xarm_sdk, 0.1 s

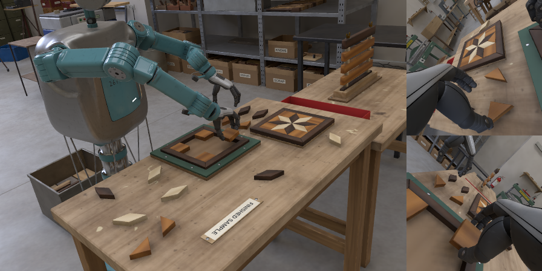R 564 34 71, 7 21 -98, 31 93 22, 51, tips 15 14 124, 21 80 126, 4 80 125. L 462 258 88, 0 0 -100, -96 -28 0, 69, tips 15 -5 125, 21 -89 125, 4 -89 125. Base. Camera 1106 -1129 687, -44 79 -43, 89 44 -12
right.set_servo_cartesian([564.1, 33.7, 70.6, 167.5, -0.2, 161.6])
right.set_gripper_position(451)
right.move_thumb(15.2, 14.0, 124.4)
right.move_index(21.0, 79.9, 125.6)
right.move_middle(3.9, 79.9, 125.2)
left.set_servo_cartesian([462.0, 257.9, 88.4, 180.0, 0.0, -74.0])
left.set_gripper_position(608)
left.move_thumb(15.3, -4.9, 124.6)
left.move_index(21.3, -88.6, 125.2)
left.move_middle(3.8, -88.6, 125.2)
base.move(0.0, 0.0, 0.0)

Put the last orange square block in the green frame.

right.set_servo_cartesian([564.2, 34.4, 67.2, 167.0, -0.2, 161.9])
right.set_gripper_position(320)
right.move_thumb(15.4, 24.2, 123.3)
right.move_index(20.9, 73.7, 125.2)
right.move_middle(3.9, 75.6, 124.3)
left.set_servo_cartesian([462.4, 257.6, 89.1, 180.0, 0.0, -74.0])
left.set_gripper_position(606)
left.move_thumb(15.7, -4.8, 124.6)
left.move_index(21.2, -88.4, 125.2)
left.move_middle(3.7, -88.8, 125.2)
base.move(0.1, 0.0, 0.0)
